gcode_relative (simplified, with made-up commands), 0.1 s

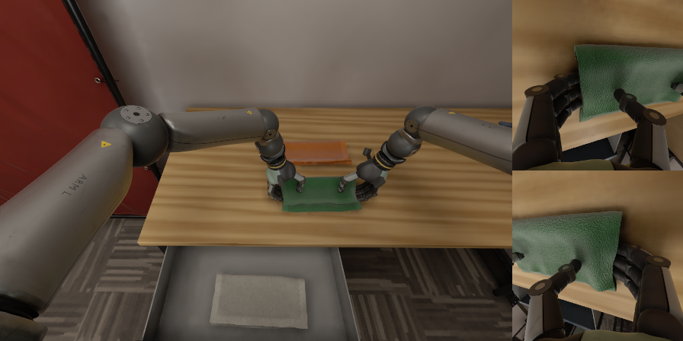R 593 -324 807, 0 32 -95, -1 -95 -32, 49, tips 0 -34 145, 23 32 146, 0 32 146, -23 32 146. L 595 -112 807, 0 -33 -95, 0 -95 33, 48, tips 0 34 145, 23 -32 146, 0 -32 146, -23 -32 146. Base. Head 0 49. Camera 135 -2 1442, 66 0 -75, 0 -100 0

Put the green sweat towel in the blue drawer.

T1 G91 G1 X0.0 Y1.0 Z0.3 A0.0 B0.0 C0.0 S39.6
T1 M100 (thumb) 0.0 1.3 0.0
T1 M100 (index) 0.0 -1.3 0.0
T1 M100 (middle) 0.0 -1.4 0.0
T1 M100 (ring) 0.0 -1.3 0.0
T2 G91 G1 X0.2 Y-1.3 Z0.0 A0.0 B0.0 C0.0 S40.2
T2 M100 (thumb) 0.0 -1.3 0.0
T2 M100 (index) 0.0 1.6 0.1
T2 M100 (middle) 0.0 1.7 0.1
